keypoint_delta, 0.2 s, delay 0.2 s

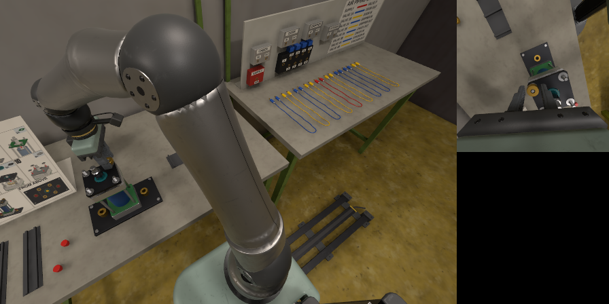R -355 473 349, 0 100 0, 27 0 -96, 32. Base. Camera 679, 0 78 63, 100 0 0

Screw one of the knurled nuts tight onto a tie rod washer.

R500500500466501470535501531 B500500500
